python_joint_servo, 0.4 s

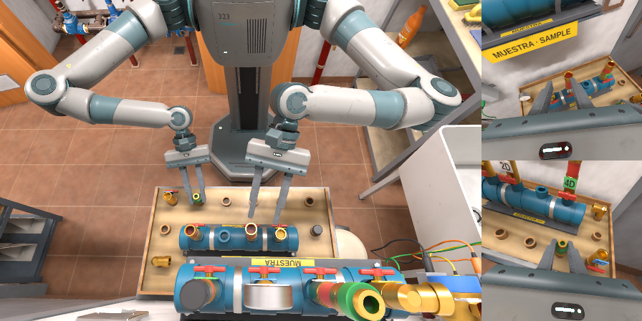R joints 88 42 -106 133 -154 75 93, 624 -132 56, 74 16 -65, 21 -98 0, 28. L joints 90 32 -76 116 -129 86 68, 707 72 238, 73 -16 -66, -22 -98 0, 46. Torso joints 686. Base. Camera 835 49 796, -43 -6 -90, -5 100 -4
right.servo_j([1.541, 0.732, -1.852, 2.315, -2.682, 1.305, 1.616])
right.gripper.move(0.028)
left.servo_j([1.576, 0.553, -1.319, 2.021, -2.259, 1.495, 1.194])
left.gripper.move(0.046)
torso.move(0.686)
base.move(0.000, 0.000, 0.000)

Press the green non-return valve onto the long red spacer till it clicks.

right.servo_j([1.620, 0.727, -1.808, 2.332, -2.567, 1.325, 1.592])
right.gripper.move(0.018)
left.servo_j([1.448, 0.759, -1.344, 2.175, -2.390, 1.455, 1.248])
